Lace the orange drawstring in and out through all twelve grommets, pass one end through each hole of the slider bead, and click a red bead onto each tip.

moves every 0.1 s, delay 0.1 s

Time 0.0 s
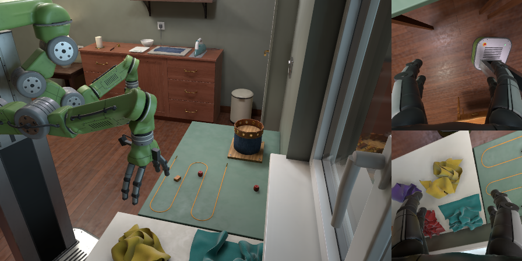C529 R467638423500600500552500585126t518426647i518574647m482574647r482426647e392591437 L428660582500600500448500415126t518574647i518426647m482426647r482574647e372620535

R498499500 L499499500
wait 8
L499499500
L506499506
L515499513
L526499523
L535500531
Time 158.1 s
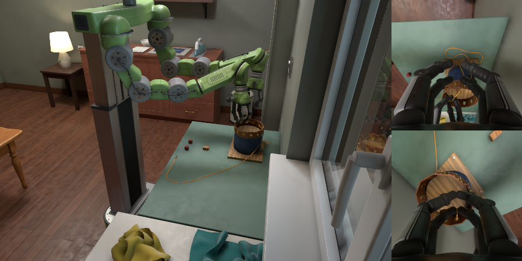C529 R561664576509599486443516581000t518493646i518506645m482509646r482492646e481623573 L578660611491598484595504468014t519516647i518486647m482486647r482514647e511617641

R481496499500508496500 L497490501505466503500
R479496497501507496500 L497490501505465503500
R480495497501505497500 L496490500505464503500
R481496496501504497500 L496491499505464503500
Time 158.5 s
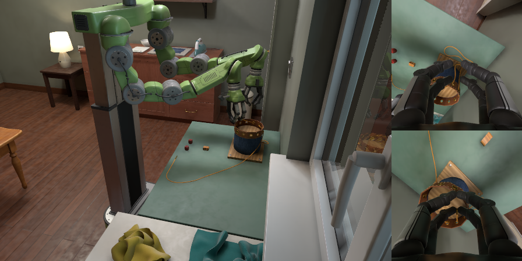C529 R553662576512598484454520587000t518493646i518506645m482509646r482492646e474626573 L577656612494599488597509523014t519515647i518485647m482485647r482515647e509613640

R482496495501503497500 L496492498505464503500
R482496494502503497500 L496492497504465503500
R483496495502503496500 L496492495504464503500e500495496
R486497496502504495500 L495492495504464502500e500498496
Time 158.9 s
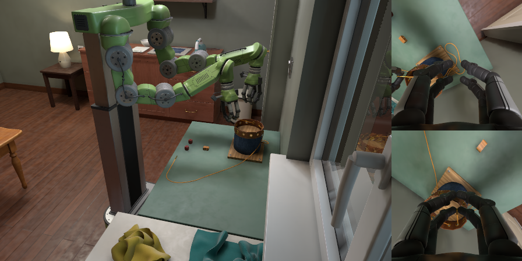C529 R546661574517598485459520589000t518493646i518506645m482509646r482492646e466629571 L576653612495599491573510567014t519515647i518485647m482485647r482515647e507608640

R491498498503507493500 L495493494504464502500e498498496
R496499501503510491500e494504498 L494493493503464502500e498498496
R498501504504512489500e493503500 L494494493503464501500e499499495
R500501505505514487500e484513499 L494494492503464501500
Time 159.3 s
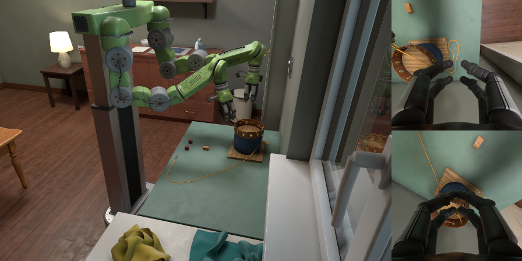C529 R544660574526596487472521594000t518493646i518506645m482509646r482492646e460633570 L575651609496600494530507595014t519515647i518485647m482485647r482515647e506607638

R500503505506515485500e490510499 L494495490502464501500e498497494
R500503505507516485500e490507499 L493495489502464501500e499498494
R501501506507516485500e489503499 L493495489502464501500e499498494
R500503506508515484500e489503500 L492496488502464501500e499499493
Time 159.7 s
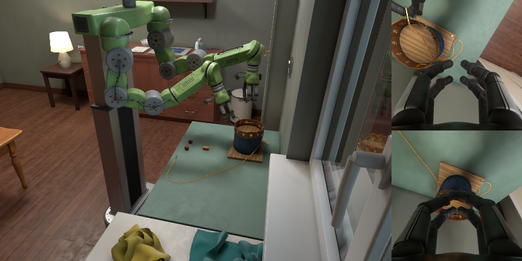C529 R545661576541590488497515599000t518493646i518506645m482509646r482492646e452637569 L573649605498600496479504598014t519515647i518485647m482485647r482515647e505606636

R500503506509515484500e487504498 L492496487502464501500e499500493
R500503505510514483500e487504498 L491496486502464501500e498499492
R500502505511514483500e486504497 L491496484502464500500e498498492
R500503505512514483500e486504497 L491497484502464500500e497499492
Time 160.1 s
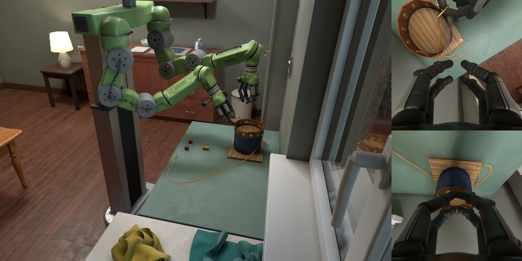C529 R546662578556582488520501598000t518493646i518506645m482509646r482492646e444640568 L570648600498600498434500575014t519515647i518485647m482485647r482515647e504605633

R500503506512513484500e487504497 L491497483501464500500e498500492
R500503506512512484500e488503498 L490498482501463500500e498498492
R501503506513511484500e488502497 L490498481501463500500e497499491
R501503506514511483500e487502497 L489498481501464500500e498500490
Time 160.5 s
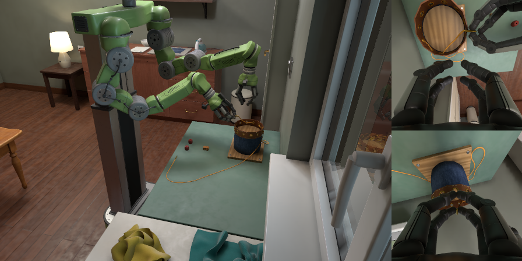C529 R547663581569572489534482592000t518493646i518506645m482509646r482492646e435643567 L567647594499600499408499539014t519515647i518485647m482485647r482515647e502605630

R500503505515510483500e488503498 L489499480501464500500e498500490
R500503505515509484500e488503496 L489499478501464500500e498500489
R500503506514508485500 L489499477500464499500e498498489
R500503506513507485500e492507497 L488500477500464499500e497499489
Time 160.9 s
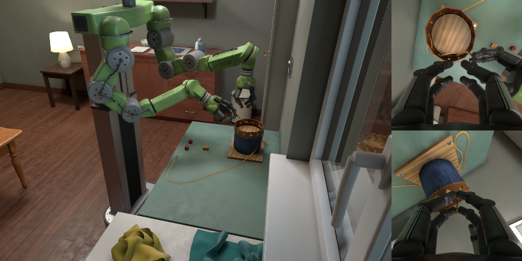C529 R549663583582556491541453578000t518493646i518506645m482509646r482492646e427645564 L563646584499600501402499482014t519515647i518485647m482485647r482515647e501604625

R501502505512506487500e493503497 L489501479500467500500e498501489
R501501504511504489500e495498498 L491503482500472500500e500504490
R500502503509503491500e495498498 L493509487500480500500e499507493
R500501503507502493500e496498499 L495515494500490500500e499511497
